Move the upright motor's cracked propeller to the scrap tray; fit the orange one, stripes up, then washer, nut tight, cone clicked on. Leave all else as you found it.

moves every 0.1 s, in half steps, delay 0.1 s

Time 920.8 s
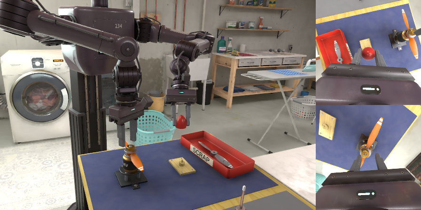C519 R476596428503600496441499419042e405502419 L522592456503586448400500494038e554526558

R415492450476500483500e383514507 L419498449
R416494452476500483500e374526519 L414500446
R418494453476500481500 L416500446
R420492454476500483500 L417500449500500500500
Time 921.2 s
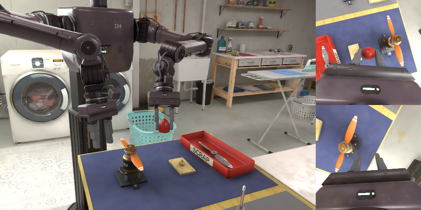C519 R458594417516596479440493420042e378504421 L505592445503586449400500494038e548527540

R425492457477500485500 L420500454
R433492464481502486500 L429500458
R444494471482502489500 L441502466
R457494477486500490500 L455506474
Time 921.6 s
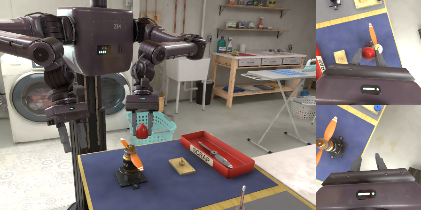C519 R442592407528589463439487422042e350514435 L488593433503586449400500494038e537528522

R468494482490500493500 L470512483
R478496489493500496500 L485516494
R487498494495500496500 L496512501
L499504502
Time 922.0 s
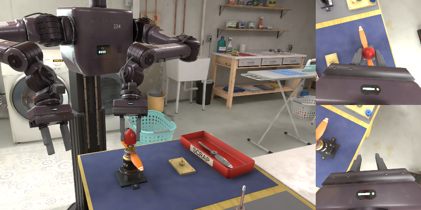C519 R434592402533584456438484423042e338519447 L480596429503586449400500494038e532530516

L499500502
hold
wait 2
L501498504
R503496505 L502496507
